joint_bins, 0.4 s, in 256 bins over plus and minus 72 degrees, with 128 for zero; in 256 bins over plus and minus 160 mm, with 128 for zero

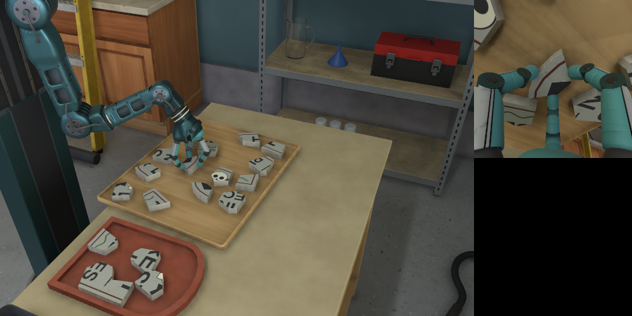R joints -32 1 113 -16 -77 -156, 399 165 33, 0 0 -100, -99 -12 0, 45, tips 0 -31 153, 27 16 152, -26 15 152. Torso joints 718. Base. Camera 1062 -829 899, -36 72 -59, 90 44 -2

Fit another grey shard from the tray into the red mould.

128 133 137 122 112 134 51 128 130 127 126 127 127 130 127 127 128 128 128 128
